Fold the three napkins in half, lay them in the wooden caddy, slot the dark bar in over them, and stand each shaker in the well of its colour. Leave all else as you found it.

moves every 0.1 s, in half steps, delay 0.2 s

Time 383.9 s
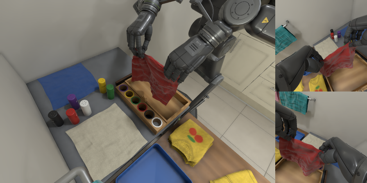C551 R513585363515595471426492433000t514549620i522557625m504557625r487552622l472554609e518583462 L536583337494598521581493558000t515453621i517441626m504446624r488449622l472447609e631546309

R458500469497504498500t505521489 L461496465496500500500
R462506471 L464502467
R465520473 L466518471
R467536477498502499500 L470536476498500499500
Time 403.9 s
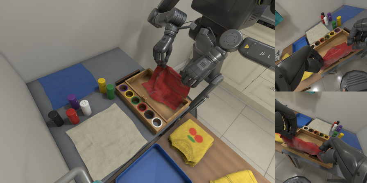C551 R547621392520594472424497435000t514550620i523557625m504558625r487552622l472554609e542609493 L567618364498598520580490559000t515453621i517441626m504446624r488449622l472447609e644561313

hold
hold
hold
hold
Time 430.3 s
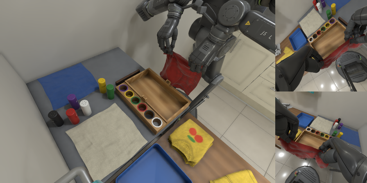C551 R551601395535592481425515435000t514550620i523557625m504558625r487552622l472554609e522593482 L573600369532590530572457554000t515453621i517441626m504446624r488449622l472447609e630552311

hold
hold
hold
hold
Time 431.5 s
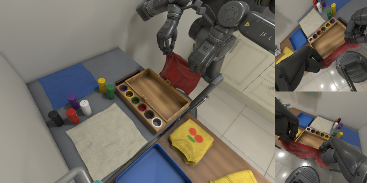C551 R550602394534592481425514435000t514550620i523557625m504558625r487552622l472554609e522593482 L572600368532590530572457554000t515453621i517441626m504446624r488449622l472447609e631552311

R490506496499500502500 L493504496499500502500
R489506495 L492506495
R488508492499500502500 L491508492498500503500
R488508492499500502500 L491510492500500504500
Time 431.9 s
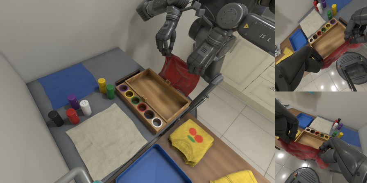C551 R549604393534592479425513436000t514550620i523557625m504558625r487552622l472554609e522594483 L571602367530591529573458554000t515453621i517441626m504446624r488449622l472447609e631553311

R487510491 L491510492500500504500
R485510490498500503500 L489512491498500503500
R483512489 L486512489497500505500
R483514489498500503500 L484514488497498505500
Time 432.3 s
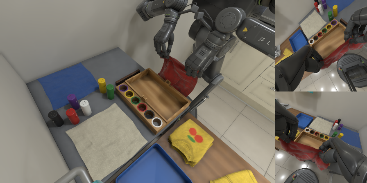C551 R546606391533592479425512435000t514550620i523557625m504558625r487552622l472554609e522594483 L569604365528592529574460554000t515453621i517441626m504446624r488449622l472447609e632553311

R483516489498500503500 L484516488498498506500
R481516488 L484516488498500506500
R478518486496502502500 L482518484497500508500
R476520482495502504500 L479520482497500508500
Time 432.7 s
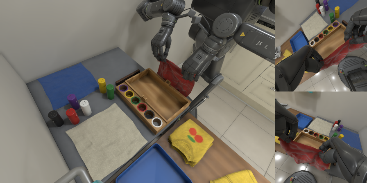C551 R543609388531593478425510435000t514550620i523557625m504558625r487552622l472554609e523594483 L566607363524593528575464555000t515453621i517441626m504446624r488449622l472447609e633555311

R472524480497500505500 L475524479496498510500
R469526478497500505500 L472526477496498510500
R467528477497500505500 L471528474495500511500
R467528477496500507500 L471528474495500511500
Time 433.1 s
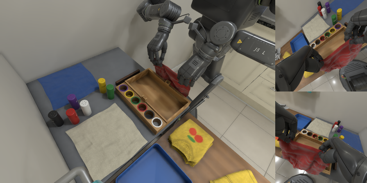C551 R539614384528593477424507435000t514550620i523557625m504558625r487552622l472554609e523595484 L561612359519595526576469557000t515453621i517441626m504446624r488449622l472447609e634556311

R467526477496500507500 L471526474495498511500e502504501
R469526478494500506500 L472526477496498510500
R471524479495502504500 L472524477496500510500
R471524479497502505500e498498492 L474524478496500510500
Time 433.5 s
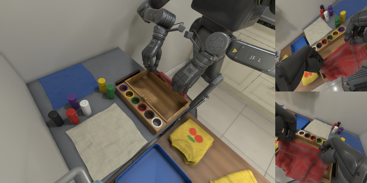C551 R532619379525594475424502435000t514550620i523557625m504558625r487552622l472554609e524595483 L555617353512596524578476558000t515453621i517441626m504447624r488449622l472447609e634558312

R472522477497500505500 L475522477495500511500
R472522480497500505500 L475522477495498511500
R474520481497500505500 L475522479496498510500
R474520481495500504500 L475520479496500510500
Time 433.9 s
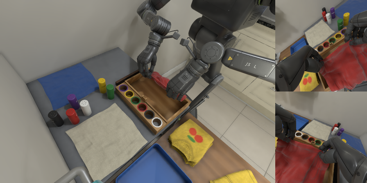C551 R527624374522594473424498435000t514550621i523557625m504558625r487552622l472554609e524595481 L550623349506598521579483558000t515453621i517441626m504447624r488449622l472447609e634560312

R474518481495500504500 L475518479496500510500
R474518481497502505500 L477516480496500510500
R476514482497502505500 L479514482497500508500i503521491
R477512483497500505500 L479512482497500508500
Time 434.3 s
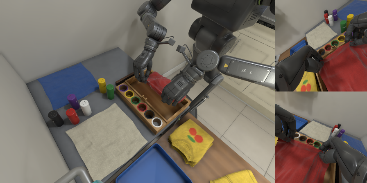C551 R522629370519594471424495435000t514550621i523557625m504558625r487552622l472554609e525596480 L544627344500598519580489559000t515453621i517441626m504447624r488449622l472447609e634562313

R478512486 L479512484
R481510485 L481510485i496520492r500501500
R483508486 L481508485l501501500
R481506488 L483506486499500502500
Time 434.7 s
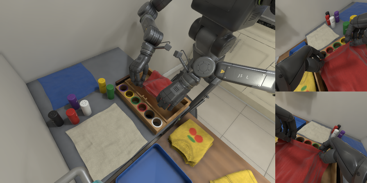C551 R517632366517594470425492435000t514550621i523557625m504558625r487552622l472554609e525596477 L540630340496598518580492559000t518452621i526443626m504448623r488449622l472447609e633564314

R483506489 L485506490t501478488m501505498
R485504490 L488504490
R488504492 L488504492
R490502494 L490502494
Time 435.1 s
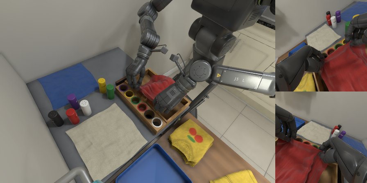C551 R514634363517594469425492435000t514550621i523557625m504558625r487552622l472554609e525595474 L537632337496598518580493559000t518452621i526443626m504448623r488450622l473448609e631565314

L495500497i493520492r500501500
hold
R501498503 Li495521491m500506498l500501500
Lt503478488
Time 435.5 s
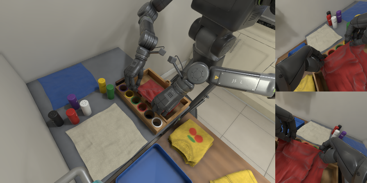C551 R512635362517594469424492435000t514550621i523557625m504558625r487552622l472554609e525595472 L535633336495598518581493559000t517452621i523442626m505448623r488450622l473448609e630566314

Li500523490
Lt503477488
hold
Lm500506497
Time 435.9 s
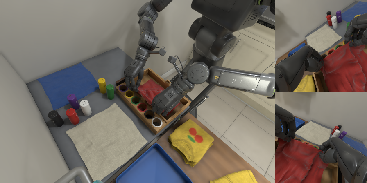C551 R512635362517594469425492435000t514550621i523557625m504558625r487552622l472554609e525595472 L535633336495598518581493559000t517452621i519441627m504449624r488451622l473449609e630566314

hold
hold
hold
Lr500501500
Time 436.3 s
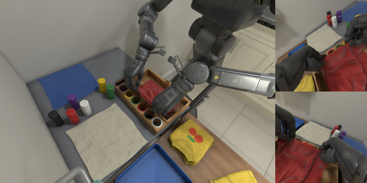C551 R512635362516594469424492435000t514550621i523557625m504558625r487552622l472554609e525595472 L535633336495598518580493559000t518451621i520440627m504449624r488451622l473449609e630566314

hold
hold
hold
hold
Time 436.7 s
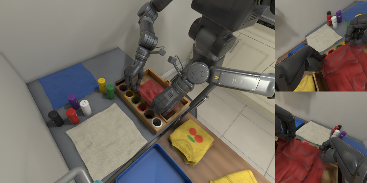C551 R512635362516594469424492435000t514550621i523557625m504558625r487552622l472554609e525595472 L535633336495598518580493559000t518451621i520440627m504449624r488451622l473449609e630566314

hold
hold
hold
hold
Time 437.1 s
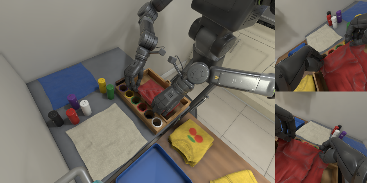C551 R512635362516594469424492435000t514550621i523557625m504558625r487552622l472554609e525595472 L535633336495598518580493559000t518451621i520440627m504449624r488452622l473449609e630566314

hold
hold
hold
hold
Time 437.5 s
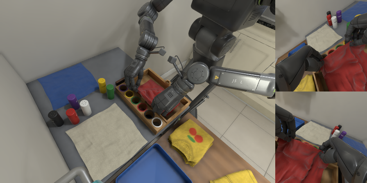C551 R512635362516594469424492435000t514550621i523557625m504558625r487552622l472554609e525595472 L535633336495598518580493559000t518451621i520440627m504449624r488452622l473449609e630566314

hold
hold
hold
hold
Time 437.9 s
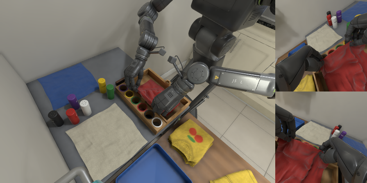C551 R512635362516594469424492435000t514550621i523557625m504558625r487552622l472554609e525595472 L535633336495598518580493559000t518451621i520440627m504449624r488452622l473449609e630566314

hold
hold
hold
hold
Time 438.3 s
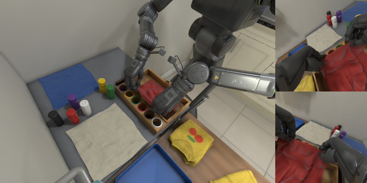C551 R512635362516594469424492435000t514550621i523557625m504558625r487552622l472554609e525595472 L535633336495598518580493559000t518451621i520440627m504449624r488452622l473449609e630566314

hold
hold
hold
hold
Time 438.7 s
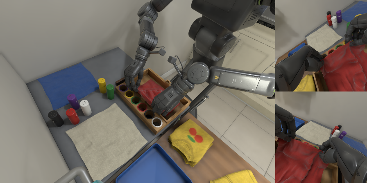C551 R512635362516594469424492435000t514550621i523557625m504558625r487552622l472554609e525595472 L535633336495598518580493559000t518451621i520440627m504449624r488452622l473449609e630566314

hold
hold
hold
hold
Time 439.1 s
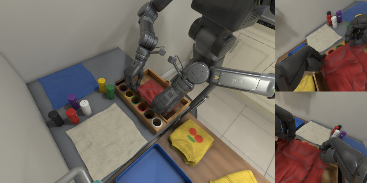C551 R512635362516594469424492435000t514550621i523557625m504558625r487552622l472554609e525595472 L535633336495598518580493559000t518451621i520440627m504449624r488452622l473449609e630566314

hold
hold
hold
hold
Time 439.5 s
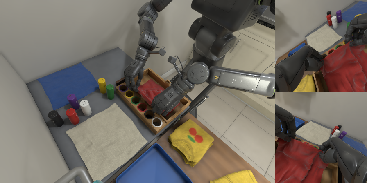C551 R512635362516594469424492435000t514550621i523557625m504558625r487552622l472554609e525595472 L535633336495598518580493559000t518451621i520440627m504449624r488452622l473449609e630566314

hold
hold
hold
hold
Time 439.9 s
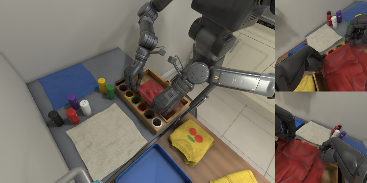C551 R512635362516594469424492435000t514550621i523557625m504558625r487552622l472554609e525595472 L535633336495598518580493559000t518451621i520440627m504449624r488452622l473449609e630566314

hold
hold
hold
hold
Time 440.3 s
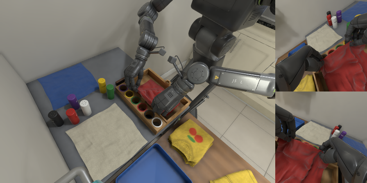C551 R512635362516594469424492435000t514550621i523557625m504558625r487552622l472554609e525595472 L535633336495598518580493559000t518451621i520440627m504449624r488452622l473449609e630566314

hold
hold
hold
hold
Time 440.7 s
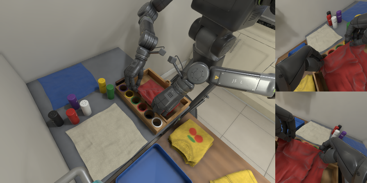C551 R512635362516594469424492435000t514550621i523557625m504558625r487552622l472554609e525595472 L535633336495598518580493559000t518451621i520440627m504449624r488452622l473449609e630566314

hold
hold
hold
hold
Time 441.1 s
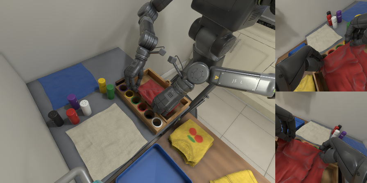C551 R512635362516594469424492435000t514550621i523557625m504558625r487552622l472554609e525595472 L535633336495598518580493559000t518451621i520440627m504449624r488452622l473449609e630566314

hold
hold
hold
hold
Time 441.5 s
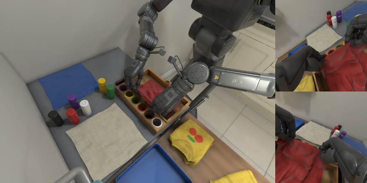C551 R512635362516594469424492435000t514550621i523557625m504558625r487552622l472554609e525595472 L535633336495598518580493559000t518451621i520440627m504449624r488452622l473449609e630566314

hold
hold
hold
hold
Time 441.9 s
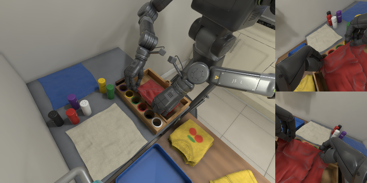C551 R512635362516594469424492435000t514550621i523557625m504558625r487552622l472554609e525595472 L535633336495598518580493559000t518451621i520440627m504449624r488452622l473449609e630566314

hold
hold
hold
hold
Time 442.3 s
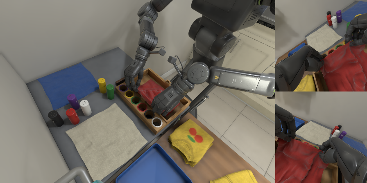C551 R512635362516594469424492435000t514550621i523557625m504558625r487552622l472554609e525595472 L535633336495598518580493559000t518451621i520440627m504449624r488452622l473449609e630566314

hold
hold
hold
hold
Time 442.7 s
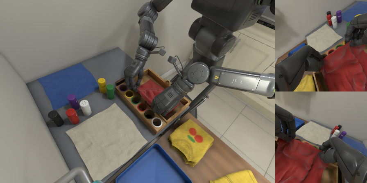C551 R512635362516594469424492435000t514550621i523557625m504558625r487552622l472554609e525595472 L535633336495598518580493559000t518451621i520440627m504449624r488452622l473449609e630566314

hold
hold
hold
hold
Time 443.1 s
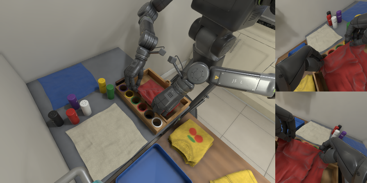C551 R512635362516594469424492435000t514550621i523557625m504558625r487552622l472554609e525595472 L535633336495598518580493559000t518451621i520440627m504449624r488452622l473449609e630566314

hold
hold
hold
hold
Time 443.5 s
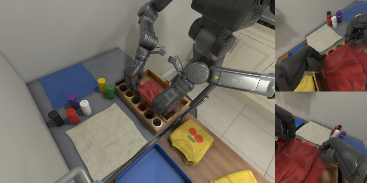C551 R512635362516594469424492435000t514550621i523557625m504558625r487552622l472554609e525595472 L535633336495598518580493559000t518451621i520440627m504449624r488452622l473449609e630566314

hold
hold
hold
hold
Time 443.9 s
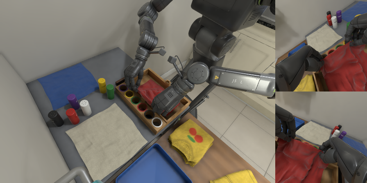C551 R512635362516594469424492435000t514550621i523557625m504558625r487552622l472554609e525595472 L535633336495598518580493559000t518451621i520440627m504449624r488452622l473449609e630566314

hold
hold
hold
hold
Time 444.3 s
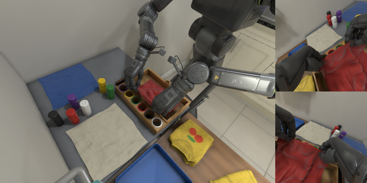C551 R512635362516594469424492435000t514550621i523557625m504558625r487552622l472554609e525595472 L535633336495598518580493559000t518451621i520440627m504449624r488452622l473449609e630566314

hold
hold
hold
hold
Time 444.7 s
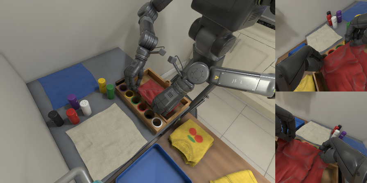C551 R512635362516594469424492435000t514550621i523557625m504558625r487552622l472554609e525595472 L535633336495598518580493559000t518451621i520440627m504449624r488452622l473449609e630566314

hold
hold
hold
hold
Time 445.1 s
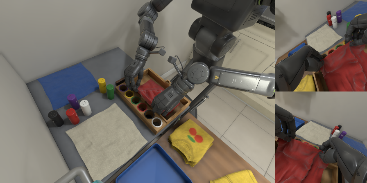C551 R512635362516594469424492435000t514550621i523557625m504558625r487552622l472554609e525595472 L535633336495598518580493559000t518451621i520440627m504449624r488452622l473449609e630566314

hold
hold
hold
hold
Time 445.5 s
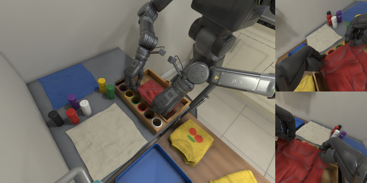C551 R512635362516594469424492435000t514550621i523557625m504558625r487552622l472554609e525595472 L535633336495598518580493559000t518451621i520440627m504449624r488452622l473449609e630566314

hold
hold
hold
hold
